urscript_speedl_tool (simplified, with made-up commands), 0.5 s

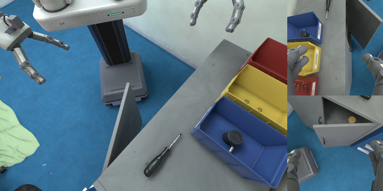R -318 346 281, 51 83 -23, -23 -12 -96, 126, tips 0 -75 146, 12 74 147, -12 74 147. L 190 318 381, -20 78 -59, -70 31 65, 104, tips 0 61 146, 12 -59 147, -12 -59 147. Camera 1472, -6 91 40, 100 7 0

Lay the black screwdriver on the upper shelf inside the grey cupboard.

right: speedl(in_tool([0.000, 0.000, 0.000, 0.00, 0.00, 0.00]), a=5)
right: rq_move(0)
right: set_thumb([0.000, 0.000, 0.000])
right: set_index([0.000, 0.000, 0.000])
right: set_middle([0.000, 0.000, 0.000])
left: speedl(in_tool([0.106, -0.034, 0.211, 0.06, 0.03, 0.03]), a=5)
left: rq_move(113)
left: set_thumb([0.000, -0.023, 0.000])
left: set_index([0.000, 0.033, 0.000])
left: set_middle([0.000, 0.033, 0.000])
